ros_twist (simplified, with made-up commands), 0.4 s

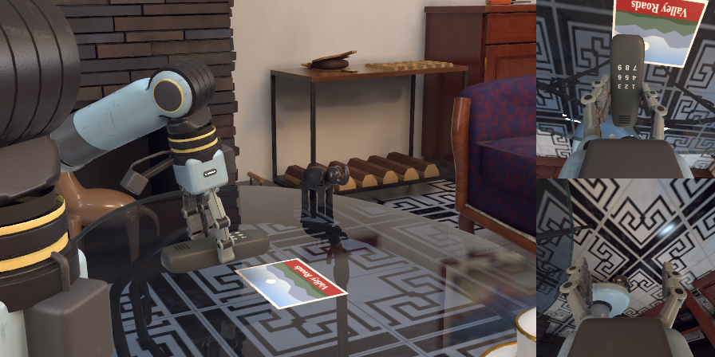R 628 -241 127, 0 0 -100, 0 -100 0, 104. L 459 346 53, 10 14 -98, 76 -65 -2, 45. Camera 834 -455 377, -34 91 -25, 94 34 -2

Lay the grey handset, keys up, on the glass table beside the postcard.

right_twist: {linear: {x: 0.000, y: 0.000, z: 0.000}, angular: {x: 0.00, y: 0.00, z: 0.00}}
right_gripper: {position: 0.104}
left_twist: {linear: {x: 0.180, y: 0.141, z: 0.007}, angular: {x: -0.01, y: 0.02, z: -0.50}}
left_gripper: {position: 0.035}
